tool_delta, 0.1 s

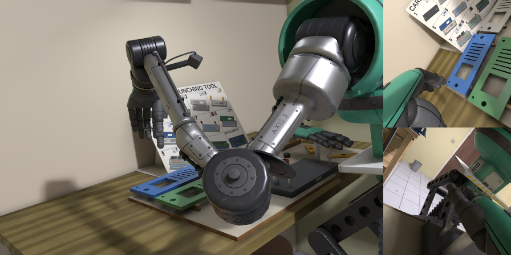R 382 338 1067, 22 89 -41, 43 -46 -77, 30, tips 56 104 74, 27 143 97, 5 153 102, -17 142 102, -40 123 85. L -97 172 822, 0 100 -1, 24 -1 -97, 96, tips 15 12 123, 21 -106 124, 4 -106 125, -13 -107 122, -28 -104 102. Base. Camera 1178, -2 18 98, 100 9 0

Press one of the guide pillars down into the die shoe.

R501496509499500500501t500500500i500500500m500500500r500503496l501500500 L500499500 B500500500
